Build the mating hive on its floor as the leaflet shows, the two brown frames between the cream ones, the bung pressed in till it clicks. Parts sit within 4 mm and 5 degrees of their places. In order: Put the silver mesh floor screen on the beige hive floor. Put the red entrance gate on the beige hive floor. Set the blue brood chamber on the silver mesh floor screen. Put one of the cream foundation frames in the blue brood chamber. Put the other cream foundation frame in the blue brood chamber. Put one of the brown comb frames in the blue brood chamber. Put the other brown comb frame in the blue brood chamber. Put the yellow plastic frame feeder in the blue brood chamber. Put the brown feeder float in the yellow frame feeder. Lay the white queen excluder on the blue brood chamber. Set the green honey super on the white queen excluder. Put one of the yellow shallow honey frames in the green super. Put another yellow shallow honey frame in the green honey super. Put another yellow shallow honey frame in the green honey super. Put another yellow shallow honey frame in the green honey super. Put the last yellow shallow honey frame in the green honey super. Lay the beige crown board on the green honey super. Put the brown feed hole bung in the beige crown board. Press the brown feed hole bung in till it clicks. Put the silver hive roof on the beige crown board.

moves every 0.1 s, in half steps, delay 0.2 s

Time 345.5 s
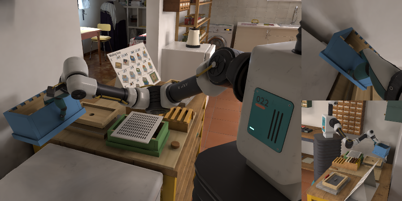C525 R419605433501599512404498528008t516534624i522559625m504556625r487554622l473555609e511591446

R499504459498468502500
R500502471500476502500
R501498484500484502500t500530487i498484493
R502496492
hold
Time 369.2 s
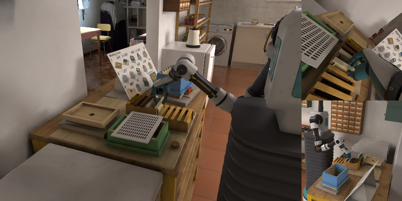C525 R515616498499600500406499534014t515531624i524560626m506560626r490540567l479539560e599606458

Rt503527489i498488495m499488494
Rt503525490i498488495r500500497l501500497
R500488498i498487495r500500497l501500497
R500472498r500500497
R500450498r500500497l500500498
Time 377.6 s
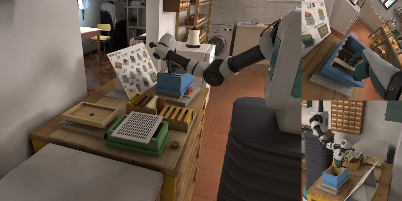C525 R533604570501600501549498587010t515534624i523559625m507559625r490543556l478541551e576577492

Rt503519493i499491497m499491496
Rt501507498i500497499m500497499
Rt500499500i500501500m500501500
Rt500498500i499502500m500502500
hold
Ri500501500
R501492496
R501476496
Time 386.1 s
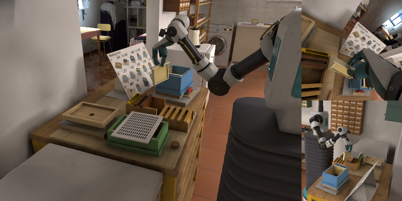C525 R517577534504600500431503573010t515534625i524559626m507559626r490542556l478542551e581584488

R545480585500538498500
R547482584500538498500
R552484583500540498500
R555486577500540498500
R557486576500540498500
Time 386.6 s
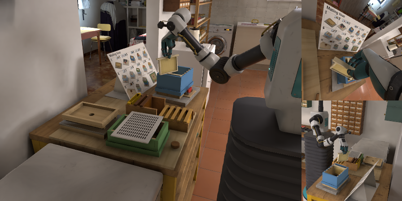C525 R530573559506600497464505593010t515534625i524559626m507559626r490542556l478542551e586575500

R562488575500538498500
R566490572500538498500
R569490568500540498500
R570490564500540500500
R573492561500540500500
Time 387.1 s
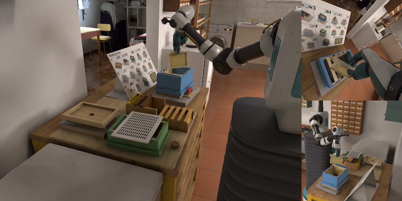C525 R544571576506600494495506600010t515534625i524559626m507559626r490542556l478542551e591566507

R574492555502538500500
R579492552502540498500
R578492547504538501500
R577492543504538501500
R566494535504532501500
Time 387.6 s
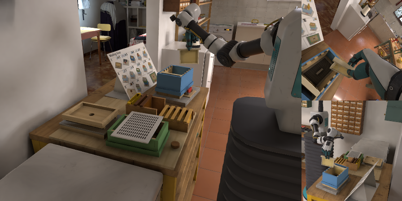C525 R563570591503600493530506595010t515534625i524559626m507559626r490542556l478542551e596559513

R552492525504524501500
R532494513502516500500
hold
hold
hold
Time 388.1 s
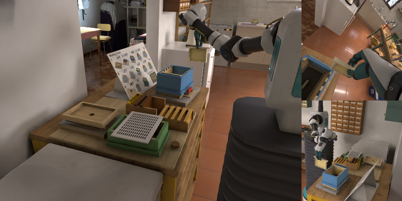C525 R575570598501600494548505588010t515534625i524559626m507559626r490542556l478542551e599555515

hold
R503496497
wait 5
R501496494
hold
hold
hold
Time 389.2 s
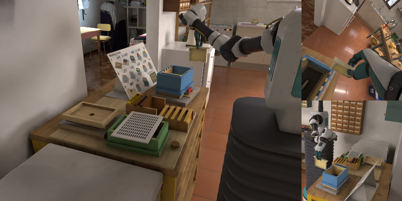C525 R574570598501600494547504588010t515534625i524559626m507559626r490542556l478542551e599556515

B500500505
B500501519
B500502537
Rt505528488i497485493m499486493r500501499 B501502551
B501502557
R499496496 B501502554
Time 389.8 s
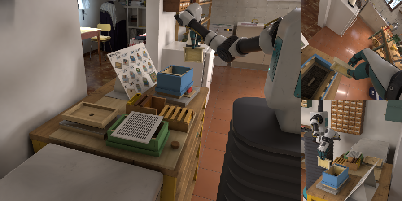C525 R560570595502600494541505591010t515534625i524559626m507559626r490542556l478542551e588556513

B500502541
B500501522
hold
hold
hold
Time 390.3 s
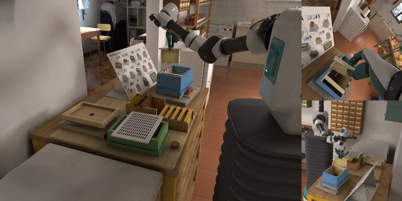C525 R531570585503600495527504596010t515534625i523559625m507559626r490543556l478542551e573556510

hold
hold
hold
hold
Rt503528489i498485495
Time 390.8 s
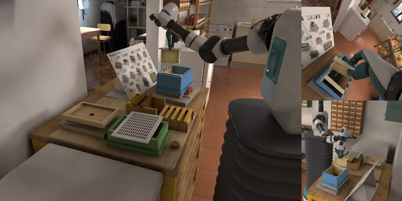C525 R531570586503600495528504596010t515534625i523559625m507559626r490543556l478542551e573556510

hold
hold
R518504502504506501500
R533512509505514503500
R553522520507524506500
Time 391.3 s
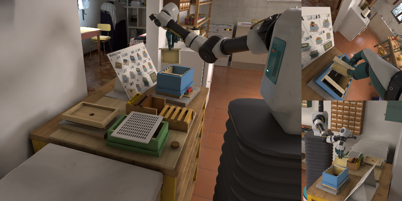C525 R532570586502600495528504596010t515534625i523559626m507559626r490543556l478542551e574556511

R562524524509526506500
R557522520509524504500
R542516513507518504500
R522506505503510503500
hold
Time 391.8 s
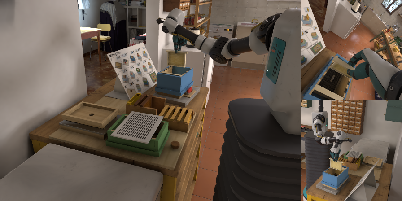C525 R544576591498600502546499589010t515534625i523559626m507559626r490543556l478542551e590557515

hold
hold
hold
hold
hold
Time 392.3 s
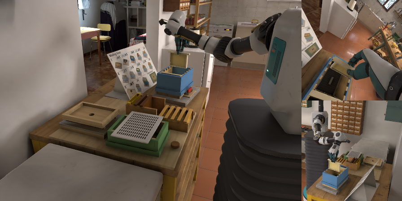C525 R545577592498600503548499588010t515534625i523559626m507559626r490543556l478542551e591557516

R503514497
R503534497
R503552497
R503562497500498500500
R503570497
R503568497502498500500
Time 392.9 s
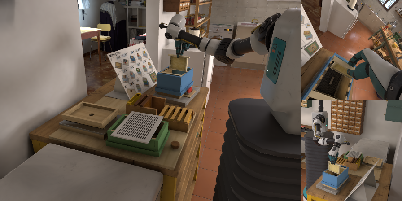C525 R546585592498600503548499588010t515534625i523559626m507559626r490543556l478542551e594560515

R501556496
R500538498500498500500
R500518498
hold
Rt502528488m498487494
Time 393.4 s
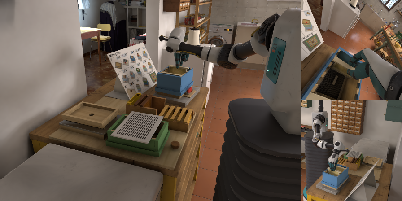C525 R546600592498600503546499589010t515534625i523559626m507559626r490543556l478542551e594565513

hold
R503496497
hold
hold
hold
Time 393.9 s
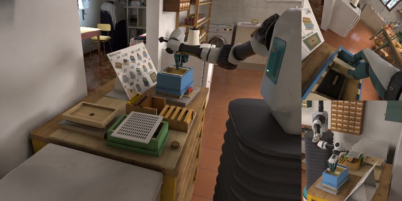C525 R546601592498600503546499589010t514534625i523559626m506560626r490543556l478542551e595565513

R497496493500502500500
R492498490500504500500
R494502490
R497504495
R504504501
R505502503
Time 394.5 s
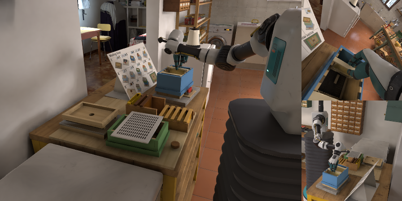C525 R544601592498600503548499588010t514534625i523559626m506560626r490543556l478542551e592566512

R507504506
R507504506
R510498502
R511500496
R508500491
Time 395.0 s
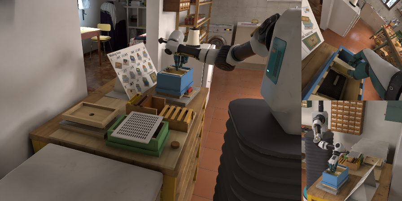C525 R546602593498600502548499588010t514534625i523559626m506559626r490543556l478542551e592566512

R504500489
R501498488
R501494488
R502494492
R502496498
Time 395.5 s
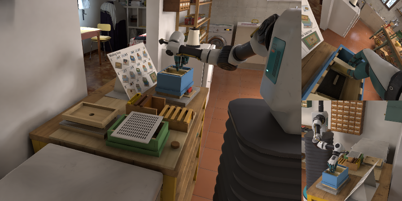C525 R546603592498600503548499588010t514534625i523559626m506560626r490543556l478542551e595566512

R502496500
R500496500
hold
hold
R501496496
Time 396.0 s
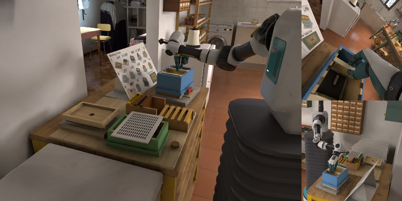C525 R546603592498600503548499588010t514534625i523559626m506560626r490543556l478542551e593566512

hold
R501496496
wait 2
Rt502515495i499492497m500493497
Rt501500500i500499500m500499500
Rt500498500i500502500m500502500
Rt500496500i500504500m500504500
Ri499504500m500504500
